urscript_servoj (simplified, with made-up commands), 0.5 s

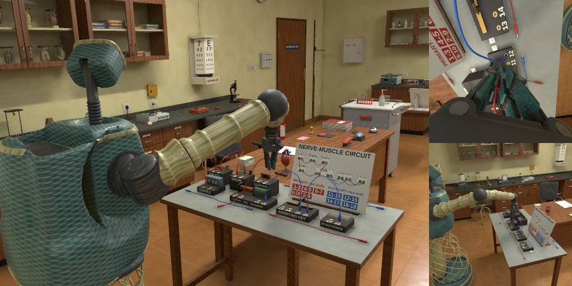R joints 115 22 49 74 -55 -64 -22, 924 -124 234, 6 9 -99, -85 53 0, 11. Torso joints 680. Base. Camera -622 -1144 817, 72 65 -24, 66 -75 -4
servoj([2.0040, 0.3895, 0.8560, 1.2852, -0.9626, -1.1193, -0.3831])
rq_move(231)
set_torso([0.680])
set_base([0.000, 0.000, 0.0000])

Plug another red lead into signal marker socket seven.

servoj([1.9220, 0.3557, 0.9088, 1.2403, -0.9675, -0.7796, -0.2043])
rq_move(254)
set_torso([0.679])
set_base([0.000, 0.000, 0.0002])
